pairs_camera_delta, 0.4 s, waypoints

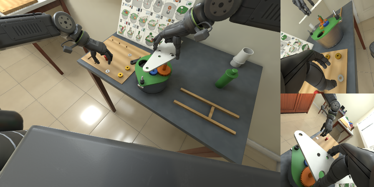R 97 -153 419, 1 50 86, -85 -45 27, 76, tips 13 -6 105, 20 83 105, 6 83 105, -9 36 47, -18 35 43. L -182 -157 558, 0 50 87, -100 8 -5, 40, tips 12 -14 105, 20 -66 106, 5 -66 105, -8 -34 55, -18 -33 50. Base. Head 10 60. Camera 487, 0 -50 -87

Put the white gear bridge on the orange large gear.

R: position x=-15 y=+5 z=+31 rotation rx=+0.5 ry=-0.3 rz=+0.3 grip=-15 thumb thumb_x=+0 thumb_y=+13 thumb_z=+2 index index_x=-1 index_y=-7 index_z=+2 middle middle_x=+0 middle_y=-5 middle_z=+1 ring ring_x=+0 ring_y=+0 ring_z=+0 little little_x=+1 little_y=-1 little_z=+1 | L: position x=+0 y=+0 z=+0 grip=+1 thumb thumb_x=+0 thumb_y=+0 thumb_z=+0 index index_x=+0 index_y=+0 index_z=+0 middle middle_x=+0 middle_y=+0 middle_z=+0 ring ring_x=+0 ring_y=+0 ring_z=+0 little little_x=+0 little_y=+0 little_z=-1 | base forward=+0 left=+0 turn_left=+0.0
